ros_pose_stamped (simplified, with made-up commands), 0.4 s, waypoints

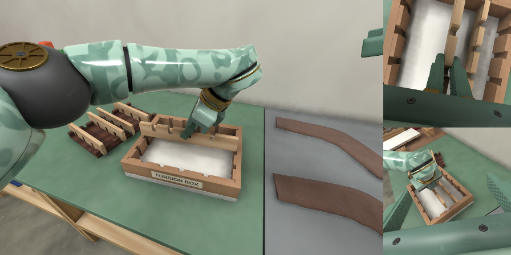R 464 -273 885, 67 66 -35, 69 -72 -2, 110. L 564 -6 646, 16 48 -86, 96 -29 2, 10. Base. Head -3 38. Camera 225 -4 929, 79 -4 -62, -5 -100 0
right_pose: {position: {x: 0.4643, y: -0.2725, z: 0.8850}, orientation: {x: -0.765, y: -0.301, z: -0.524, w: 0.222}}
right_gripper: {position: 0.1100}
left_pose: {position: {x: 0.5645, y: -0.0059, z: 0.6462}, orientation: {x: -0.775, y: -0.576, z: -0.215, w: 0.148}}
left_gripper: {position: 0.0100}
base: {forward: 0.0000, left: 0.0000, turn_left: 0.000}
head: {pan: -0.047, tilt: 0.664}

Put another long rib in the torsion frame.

right_pose: {position: {x: 0.4640, y: -0.2725, z: 0.8851}, orientation: {x: -0.765, y: -0.301, z: -0.525, w: 0.222}}
left_pose: {position: {x: 0.5662, y: -0.0091, z: 0.6427}, orientation: {x: -0.776, y: -0.575, z: -0.211, w: 0.151}}
left_gripper: {position: 0.0005}
base: {forward: 0.0001, left: 0.0001, turn_left: 0.000}
